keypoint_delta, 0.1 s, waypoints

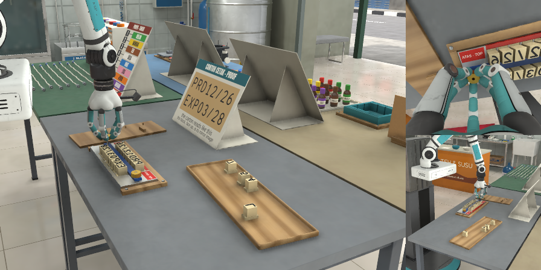R -301 470 1316, 0 100 0, -63 0 -77, 21, tips 0 -17 146, 17 -6 145, 11 15 146, -12 16 147, -18 -6 146. Base. Camera 530, 0 34 94, 100 0 0

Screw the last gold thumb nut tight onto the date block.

R500510500491500488509500512t499516491i480506487m483483486r517480484l523507485 B500500500
